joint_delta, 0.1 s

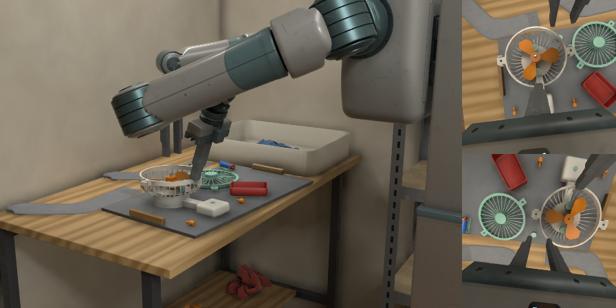R joints 80 11 -92 65 83 -81 -123, 712 -37 133, 0 0 -100, 5 100 0, 39. L joints 64 25 -87 115 46 -91 85, 557 52 106, 33 -1 -94, -5 -100 -1, 0. Torso joints 786. Base. Camera -400 1298 569, 54 -80 -25, -83 -56 0

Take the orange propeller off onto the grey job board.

R500473500553492487580500 L491498495481501515490500 T499 B500500500
